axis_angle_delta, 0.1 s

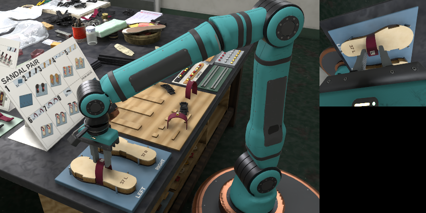R 487 377 101, 0 0 -100, 100 -2 0, 33. Camera -9 988 805, 36 -75 -55, -90 -43 -1

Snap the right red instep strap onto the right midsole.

position: -0.1 -1.3 2.5; rotation: 0.06 -0.65 -0.76 0.7; gripper: 4.2
